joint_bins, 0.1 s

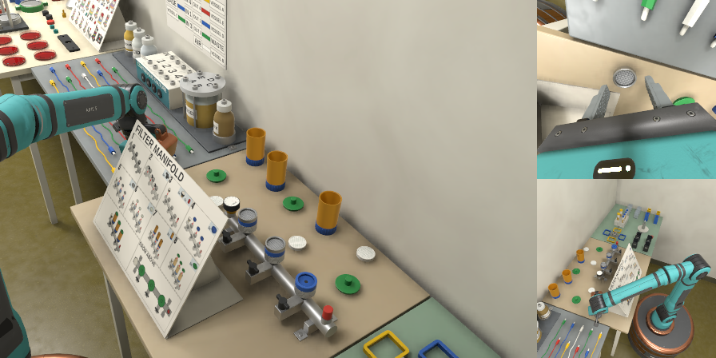R joints 8 -1 111 -13 72 101, 608 -126 48, -6 -20 -98, 96 -26 0, 62. Base. Camera -437 -615 901, 79 12 -61, 19 -98 5

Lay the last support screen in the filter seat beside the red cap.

128 128 128 128 128 128 144 128 128 128
